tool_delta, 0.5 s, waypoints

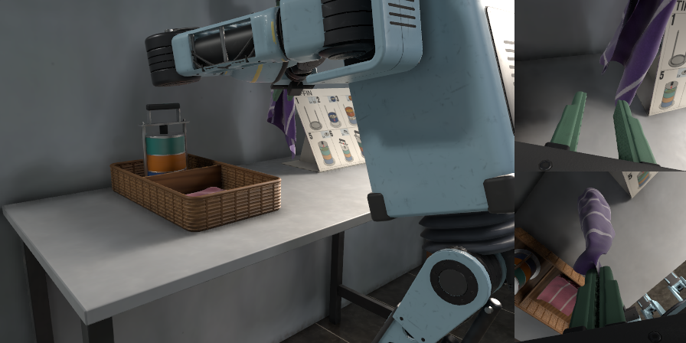R 73 -151 1257, 2 100 1, 99 -2 10, 2. L 69 48 1133, -21 53 82, 97 1 24, 30. Base. Camera 304, 0 22 98, 100 0 0

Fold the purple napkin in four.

R500500500500500500498 L489513515511504492500 B500500500
